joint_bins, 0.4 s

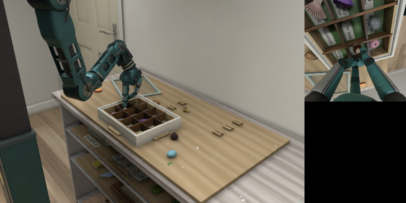R joints -23 6 108 -30 -99 -121, 407 104 88, -10 10 -99, -71 69 14, 26, tips 0 19 137, 21 12 163, -18 11 162. Torso joints 792. Base. Camera -257 -938 694, 54 71 -45, 79 -61 -1

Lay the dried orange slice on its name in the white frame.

128 130 134 127 121 124 74 128 133 121 130 129 128 119 133 129 128 128 128 128
